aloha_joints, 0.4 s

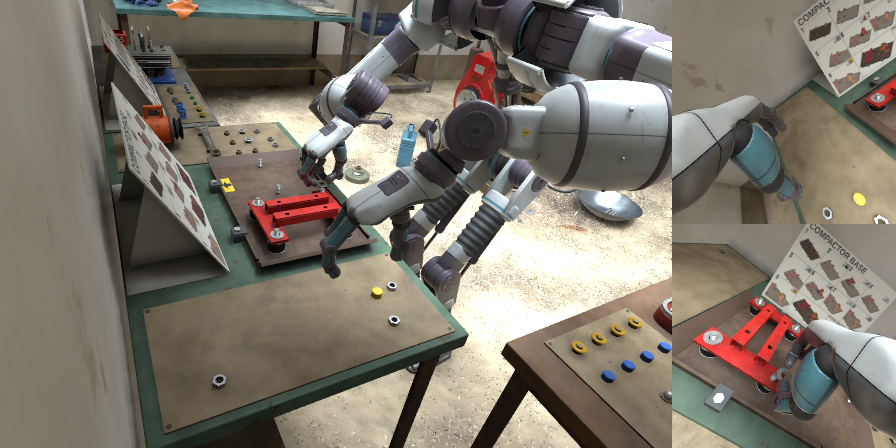R joints 57 27 -57 132 10 -104 60, 535 15 67, 0 0 -100, 100 7 0, 11, tips 24 34 133, 26 78 135, 9 54 86. L joints 117 83 -101 119 62 -51 42, 650 419 175, 0 0 -100, -100 9 0, 97, tips 22 0 153, 33 -117 155, 9 -116 155. Torso joints 453. Base. Camera 979 856 608, -42 -70 -57, -89 44 12
[2.050, 1.441, -1.766, 2.074, 1.079, -0.896, 0.725, 0.81, 0.022, 0.000, 0.153, 0.033, -0.117, 0.155, 0.009, -0.116, 0.155, 0.988, 0.464, -0.997, 2.297, 0.179, -1.807, 1.049, 0.09, 0.024, 0.034, 0.133, 0.026, 0.078, 0.135, 0.009, 0.054, 0.086, 0.453, 0.000, 0.000, 0.000]

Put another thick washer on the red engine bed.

[2.050, 1.441, -1.766, 2.074, 1.079, -0.896, 0.725, 0.81, 0.022, 0.001, 0.153, 0.033, -0.116, 0.155, 0.009, -0.116, 0.155, 0.988, 0.446, -1.009, 2.286, 0.163, -1.809, 1.050, 0.08, 0.024, 0.035, 0.133, 0.026, 0.076, 0.135, 0.009, 0.054, 0.086, 0.453, 0.000, 0.000, 0.000]
